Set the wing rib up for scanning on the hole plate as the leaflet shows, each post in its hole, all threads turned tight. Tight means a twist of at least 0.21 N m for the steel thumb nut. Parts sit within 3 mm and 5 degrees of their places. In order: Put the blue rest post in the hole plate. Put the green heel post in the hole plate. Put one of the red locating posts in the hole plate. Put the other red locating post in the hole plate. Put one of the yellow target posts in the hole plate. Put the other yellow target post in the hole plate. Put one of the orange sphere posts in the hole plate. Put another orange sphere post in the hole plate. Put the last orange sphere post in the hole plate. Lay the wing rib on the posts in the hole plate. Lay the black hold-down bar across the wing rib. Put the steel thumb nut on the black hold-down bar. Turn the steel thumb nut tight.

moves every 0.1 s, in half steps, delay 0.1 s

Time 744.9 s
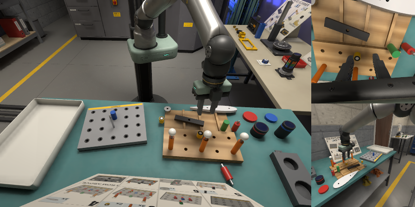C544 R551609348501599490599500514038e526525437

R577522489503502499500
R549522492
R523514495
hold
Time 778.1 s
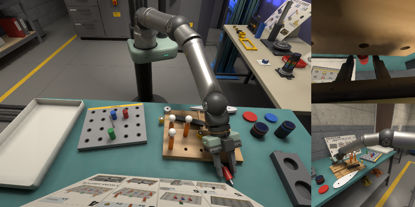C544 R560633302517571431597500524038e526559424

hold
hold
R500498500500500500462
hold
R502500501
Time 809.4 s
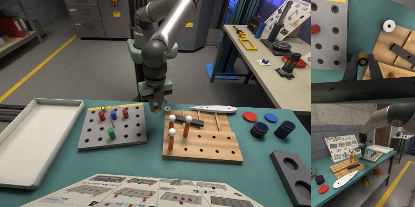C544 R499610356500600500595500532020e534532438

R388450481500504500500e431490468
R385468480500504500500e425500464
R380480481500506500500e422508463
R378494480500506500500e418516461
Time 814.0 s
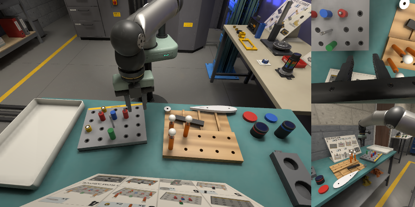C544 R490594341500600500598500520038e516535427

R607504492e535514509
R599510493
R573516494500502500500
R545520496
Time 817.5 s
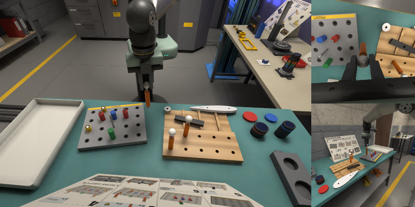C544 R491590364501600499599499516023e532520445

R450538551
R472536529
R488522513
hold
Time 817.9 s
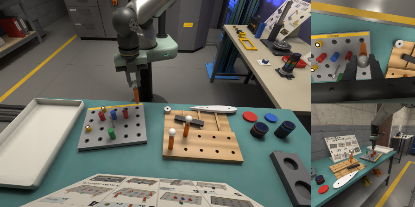C544 R480597376501600500599499515023e532517447

hold
hold
R501516498
R499532497
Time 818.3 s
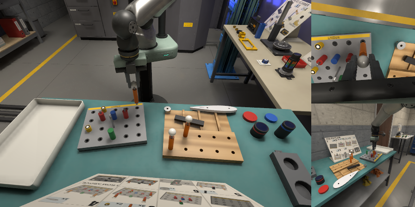C544 R480598376500600500599500515023e532517447

R499530497
R500518500499502502500
R500514500
R500514500
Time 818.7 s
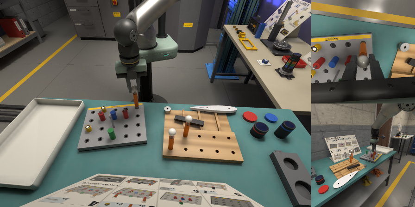C544 R480604376500600500599500514023e532519445

R500514500e504510495
R500514500e506512495
hold
hold
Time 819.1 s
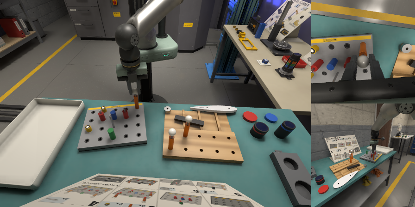C544 R480607376500600500599500514023e533521444

R500502500500500500515
hold
hold
hold
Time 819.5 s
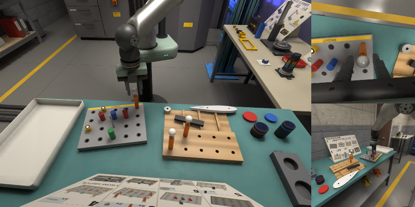C544 R480608376500600500599500514038e533522444

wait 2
R503476499
R508448494
R528426479e501480515
R549418463e505490512
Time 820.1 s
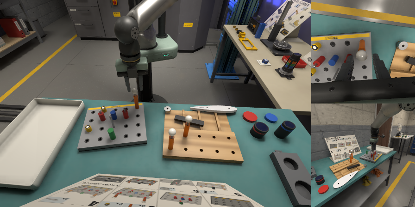C544 R480602375500600500599500514038e532519446

R572430445500502500500e506504502
R586452435e504520487
R594478427501502498500e504534474
R597496426501504498500e500544466
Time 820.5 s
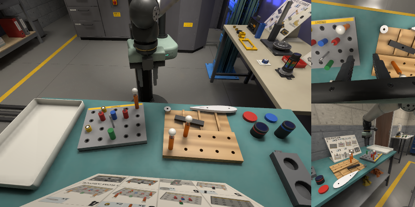C544 R498586363499600500599501513038e534520446

R599512425e496552461
R597524426e487558454
R591534432499502497500e482562452
R581540437499504497500
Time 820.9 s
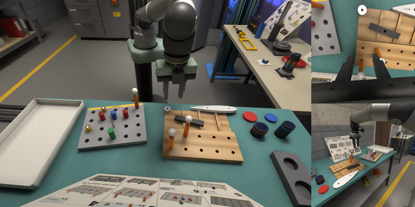C544 R519589347499600500599500511038e533531437

R558542455
R534538473
R516524488
R504510495
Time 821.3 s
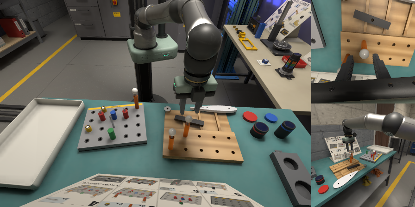C544 R529597339500600500600500510038e528543429

hold
hold
R503518499
R503536497500502500500
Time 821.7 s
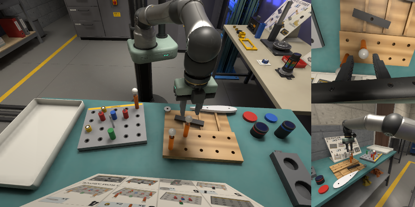C544 R530598338500600500600500510038e528543429

R501542496
R499534497
R500524500
R500516500
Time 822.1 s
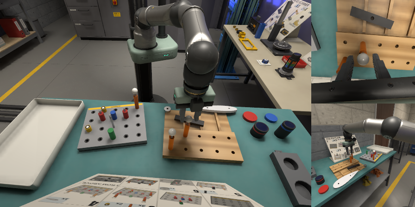C544 R530606338500600500600500509038e529546428

R500508500
hold
hold
hold
R500500500500500500462
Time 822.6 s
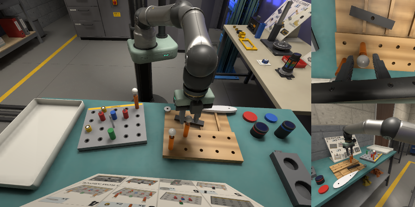C544 R530608338500600500600500509038e529547428

hold
hold
hold
R500494500
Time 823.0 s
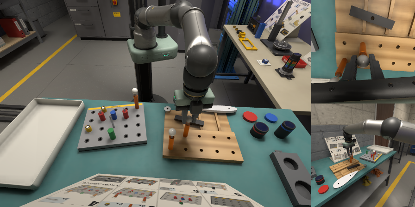C544 R530608338500600500600500509023e529547428

R500482500
R497464501
R496448501
R479436500e484478499
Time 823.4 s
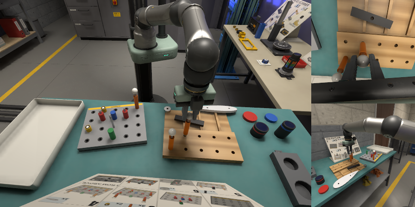C544 R530602338500600500600500509023e528545428

R451428501500502500500e479472500
R424438503500504500500
R400464504499506502500
R390490503500506500500
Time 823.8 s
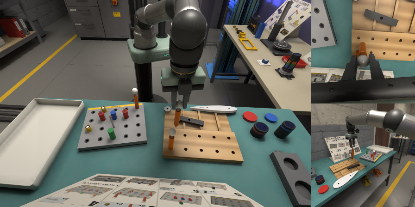C544 R517589338500600500600500507023e524539428

R387508504500506500500
R392522502499506502500e473502487
R405532501499506502500e477510486
R426538502e481510488
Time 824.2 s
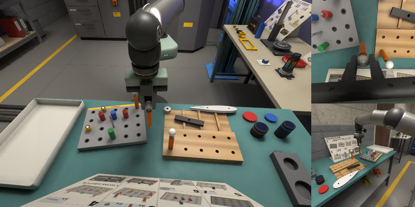C544 R494591339500600499600500502023e517536427

R451536503500502500500e488512490
R477526501
R492512499
hold
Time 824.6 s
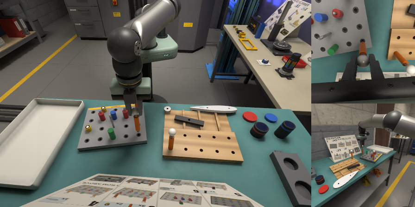C544 R484598339500600499600500501023e514538425

hold
hold
R502516501502500501500
R504530501
R503528499
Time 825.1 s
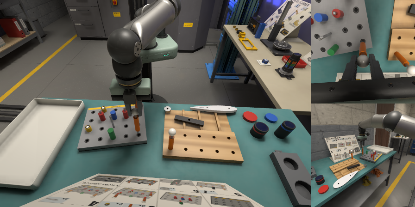C544 R485599339500600500600500501023e514539424

R500516500
R500514500
R500516500
R500514500
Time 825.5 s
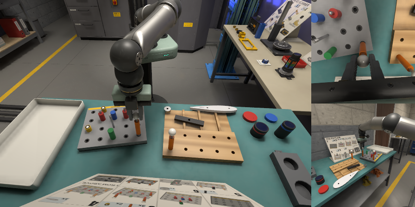C544 R485605339500600500600500501023e515541424

R500514500
hold
hold
hold
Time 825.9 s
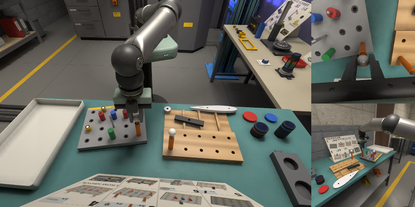C544 R485607339500600500600500501023e516542424

R500502500500500500515
hold
hold
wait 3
R500476500
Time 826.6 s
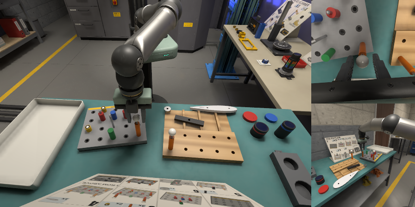C544 R485607339500600500600500501038e516542424

R503450499
R513438493498496499500
R530444484496490501500
R565460468490480499500e509498505
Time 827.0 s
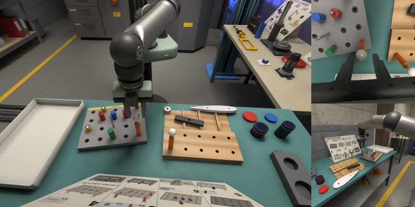C544 R486599338500600500600500502038e514538424

R595476452484470497500e516510501
R605496447482468496500
R597510451484470497500
R572524464489476496500
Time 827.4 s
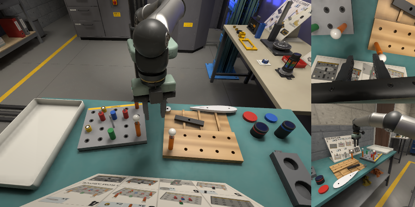C544 R504593329502599490598500521038e516540425

R545528477490486497500
R520518490494494498500
hold
hold
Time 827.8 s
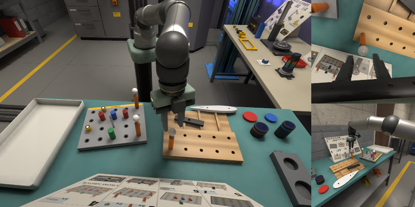C544 R515598324505599484594500533038e518544424

hold
R500518500
R498536499
R499542497
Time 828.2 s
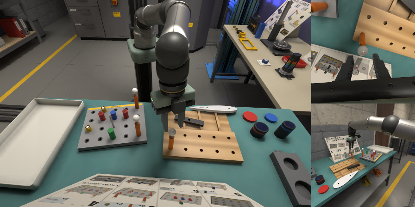C544 R515599324506598483594500533038e518544424

R500534500501500498500
R500526500
R500516500
R500508500
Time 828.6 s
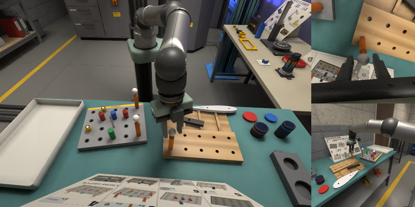C544 R515607324506598484594499533038e519546423

hold
R500500500
hold
R500500500500500500462
hold
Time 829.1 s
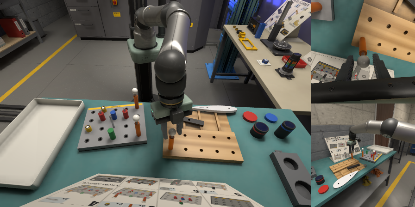C544 R515608324506598484594499533038e519547423

hold
hold
R500498500
R500486500
R500468500
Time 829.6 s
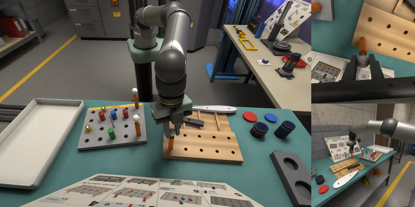C544 R515608324506598484594499533023e519547423

R496444501500498500500e489486501
R485426501
R458416506500494500500
R426418508500488500500
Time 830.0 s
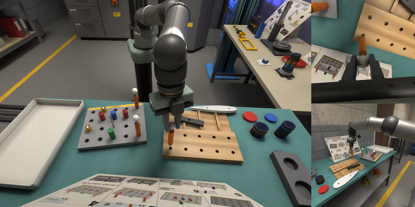C544 R514599324506598484594499534023e517543423

R398440512500484500500
R385466512500482500500
R378486514500480500500e449484494
R376498515499480502500e449492490
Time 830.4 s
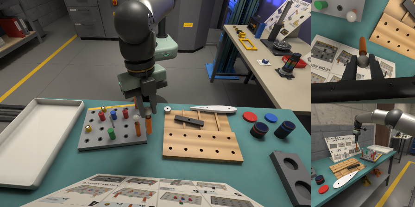C544 R497584326508598484590500543023e506535423

R376510513499480502500e442500490
R376518515499482502500e437506486
R378528514500482500500
R383532513500482500500
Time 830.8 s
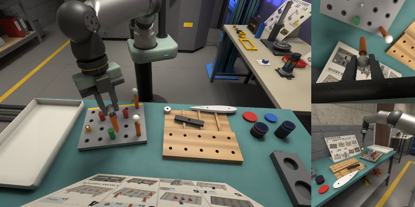C544 R469584328510598485583500556023e493535421

R387538512500482500500
R400542512499484502500
R426542508499488502500
R456534505
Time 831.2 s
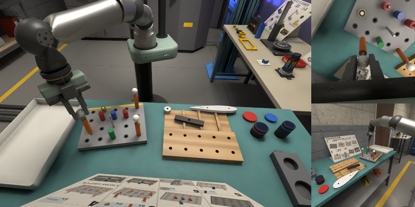C544 R441593332511599487573500568023e477540419

R480520502500498500500
R494506500
hold
hold
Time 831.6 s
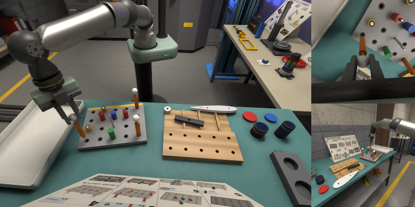C544 R435598332512599488571500570023e473542418

R502516501
R501530503
R500530500e508514494
R500518500e506514494
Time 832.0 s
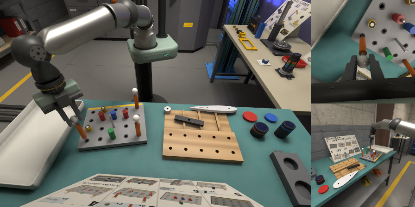C544 R436602332512599488571500570023e474543418

R500514500
R500514500
R500516500
R500514500
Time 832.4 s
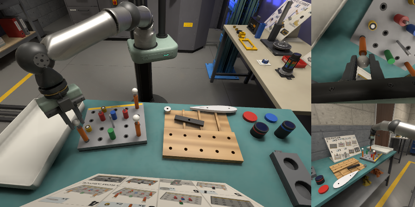C544 R435605332512599488571500570023e475545417

R500508500
hold
hold
R499500502501500498515
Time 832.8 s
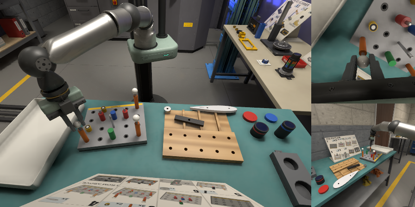C544 R435607332512599488571500570023e475546417

hold
R500500500
hold
hold
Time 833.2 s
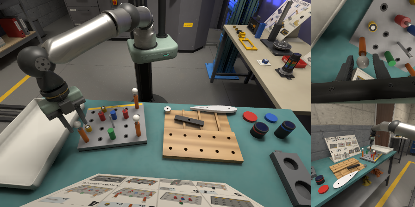C544 R435607332513598488571500570038e475546417

hold
R500476500499500502527
R502454501
R515446505500496500500
